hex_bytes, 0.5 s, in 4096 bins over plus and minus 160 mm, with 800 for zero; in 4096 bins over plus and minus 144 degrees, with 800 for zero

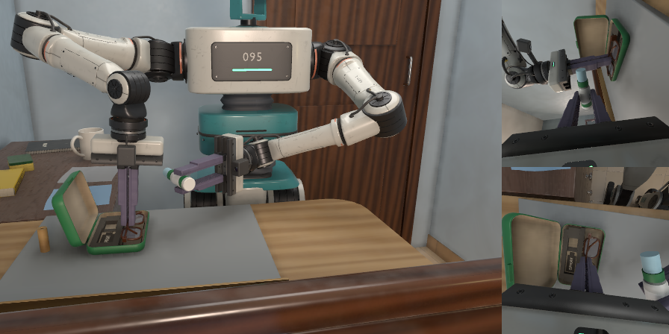R -243 352 790, -8 100 -1, 98 8 16, 3. L -135 278 808, -61 0 -79, 0 100 0, 26. Base. Camera 401, 0 29 96, 100 0 0

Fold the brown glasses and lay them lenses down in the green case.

801808884800800800DC4800800800800800800D41800800800
